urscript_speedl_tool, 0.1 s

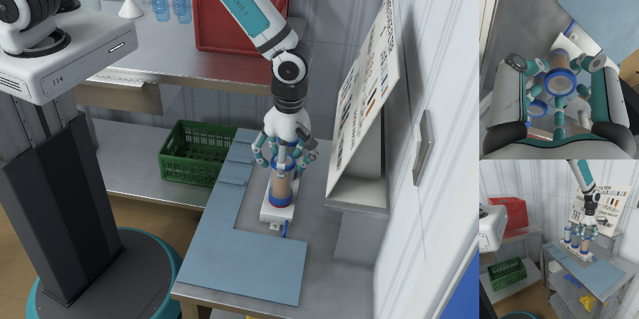R 99 648 756, 0 100 0, -86 0 51, 67, tips 0 -41 146, 39 -13 147, 24 34 146, -24 34 147, -39 -13 146. Base. Camera 807, 0 65 76, 100 1 0

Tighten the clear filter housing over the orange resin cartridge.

speedl(in_tool([0.000, 0.000, 0.000, -0.01, 0.01, 0.13]), a=5)
rq_move(149)
set_thumb([0.000, 0.011, 0.000])
set_index([-0.021, 0.015, 0.001])
set_middle([0.001, -0.009, -0.001])
set_ring([0.009, -0.025, 0.008])
set_little([0.011, 0.011, 0.001])
set_base([0.000, 0.000, 0.00])
